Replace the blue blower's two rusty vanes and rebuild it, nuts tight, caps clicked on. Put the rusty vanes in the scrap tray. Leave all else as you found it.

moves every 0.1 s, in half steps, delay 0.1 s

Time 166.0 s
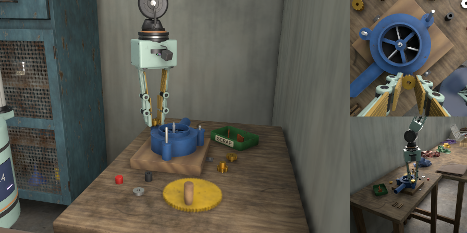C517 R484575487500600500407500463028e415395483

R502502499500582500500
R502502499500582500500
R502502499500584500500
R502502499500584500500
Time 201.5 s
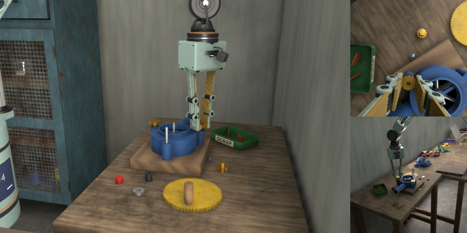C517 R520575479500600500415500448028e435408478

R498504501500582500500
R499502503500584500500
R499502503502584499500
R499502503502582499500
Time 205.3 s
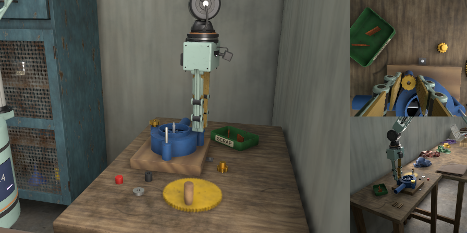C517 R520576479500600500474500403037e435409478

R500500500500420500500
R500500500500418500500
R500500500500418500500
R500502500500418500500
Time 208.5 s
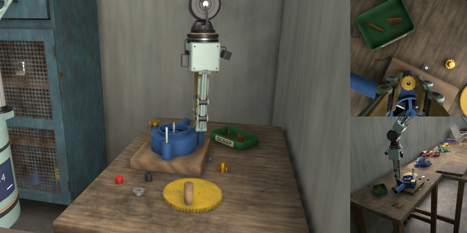C517 R520576479500600500501500400028e435409478

R500500500500582500500
R500500500500582500500
R500500500500582500500
R500500500500582500500
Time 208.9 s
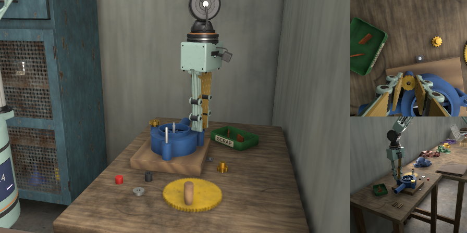C517 R520576479500600500442500418028e435409478

R500500500500582500500
R500500500500582500500
R500500500500582500500
R500500500500584500500
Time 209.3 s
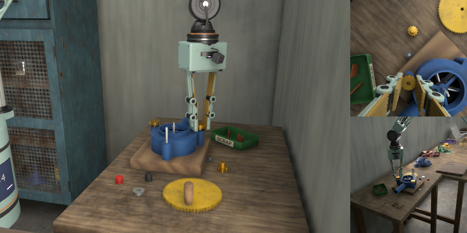C517 R520576479500600500406500467028e435409478

R500500500500582500500
R500500500500582500500
R500500500500582500500
R500500500500582500500
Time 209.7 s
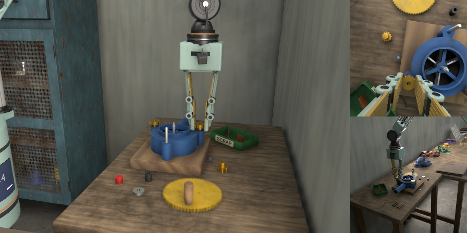C517 R520576479500600500404500529028e435409478

R500500500500582500500
R500500500500582500500
R500500500500580500500
R500500500500574500500
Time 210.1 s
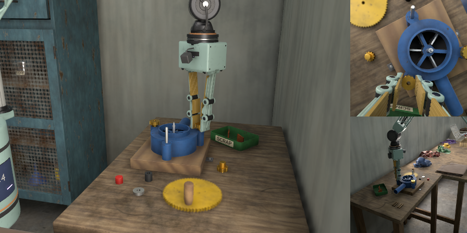C517 R520576479500600500439500579028e435409478

R502500499500564500510
R502500499500538500508
hold
hold
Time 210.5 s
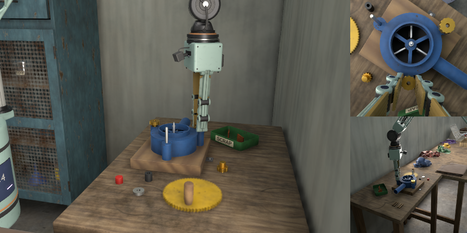C517 R520576479500600500480500598028e435409478

hold
R498500501500500500500
hold
R500500500
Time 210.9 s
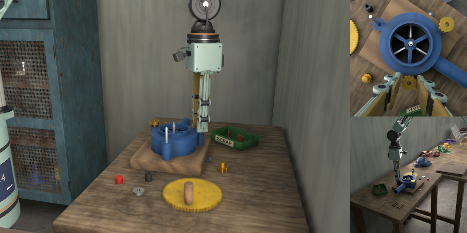C517 R520576479500600500481500598037e436409478

hold
R500500500500496500500
R500500500500472500500
R500500500500448500500
R500500500500430500500
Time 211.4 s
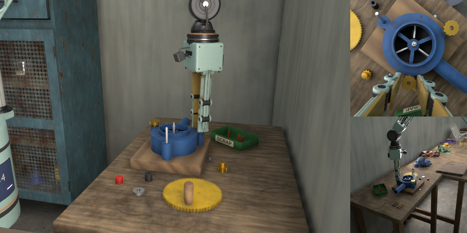C517 R520576479500600500467500594037e435409478

R500500500500422500500
R500500500500418500500
R500500500500418500500
R500500500500418500500
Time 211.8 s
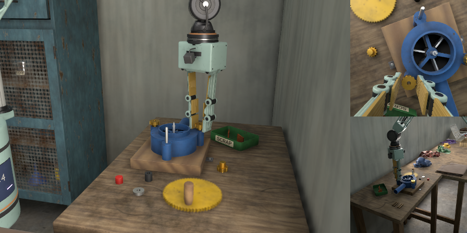C517 R520576479500600500420500560037e435409478

R500500500500418500500
R500500500500418500500
R500500500500418500500
R500500500500418500500
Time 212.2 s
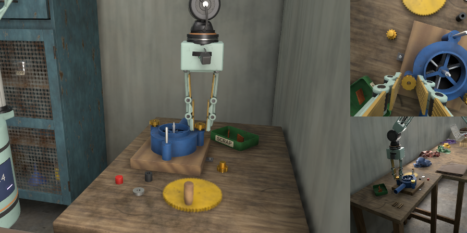C517 R520576479500600500400500502037e435409478

R500500500500418500500
R500500500500418500500
R500500500500418500500
R500500500500418500500
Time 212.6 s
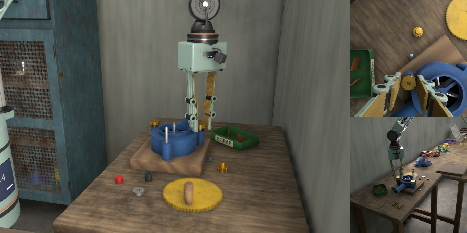C517 R520576479500600500418500443037e435409478

R500500500500418500500
R500500500500418500500
R500500500500420500500
R500500500498418501500
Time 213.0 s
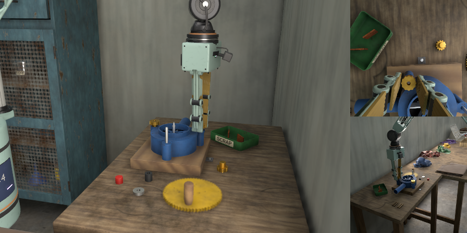C517 R520576479500600500467500406037e435409478

R500500500498418501500
R500500500500418500500
R500500500500418500500
R500500500500418500500
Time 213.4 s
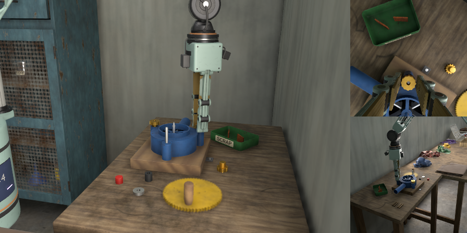C517 R520576479500600500528500404037e436409478

R500500500500418500500
R500500500500418500500
R500500500500418500500
R500500500500418500500
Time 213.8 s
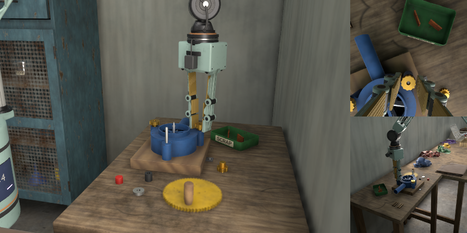C517 R520576479500600500579500438037e435409478

R500500500500418500500
R500500500500418500500
R500500500500422500500
R500500500500430500500
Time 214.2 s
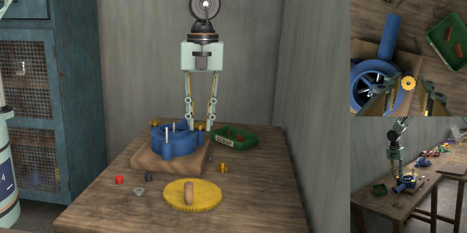C517 R520576479500600500600500496037e435409478

R500500500500450500464
R500500500500478500500
hold
hold
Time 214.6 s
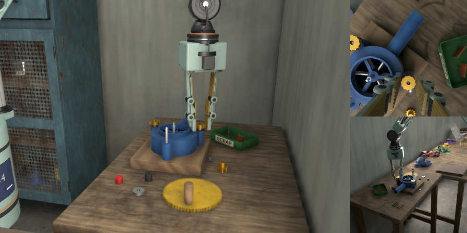C517 R520576479500600500597500526030e436409478

hold
hold
R500500500500514500500
R500500500500540500500
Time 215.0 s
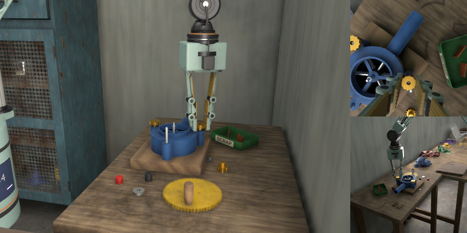C517 R520576479500600500597500524028e436409478

R500500500500562500500
R500500500500576500500
R500500500500580500500
R500500500500582500500
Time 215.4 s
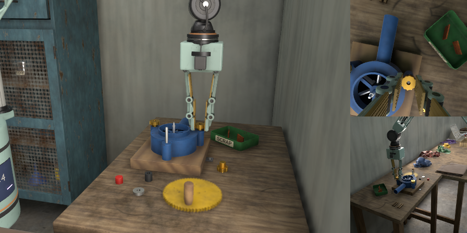C517 R520576479500600500597500476028e436409478

R500500500500582500500
R500500500500582500500
R500500500500582500500
R500500500500582500500
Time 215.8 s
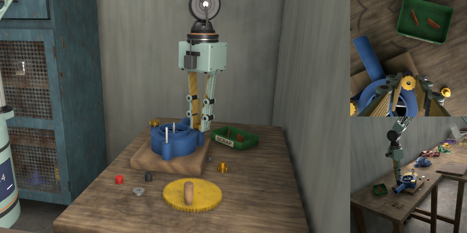C517 R520576479500600500565500424028e436409478

R500500500500582500500
R500500500500582500500
R500502500500582500500
R500502500500582500500
